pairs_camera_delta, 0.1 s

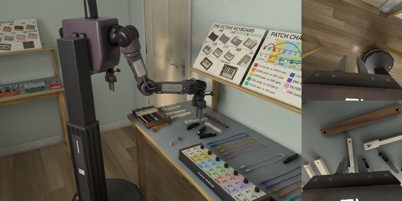R 311 102 1790, 3 93 36, 28 34 -90, 31. L -325 -93 2302, 4 93 37, 62 27 -74, 31. Base. Camera 804, -4 -93 -37

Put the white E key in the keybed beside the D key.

R: position x=+1 y=+4 z=+2 rotation rx=+0.0 ry=+0.1 rz=-0.3 | L: position x=+0 y=+0 z=+0 | base forward=+0 left=+0 turn_left=+0.0
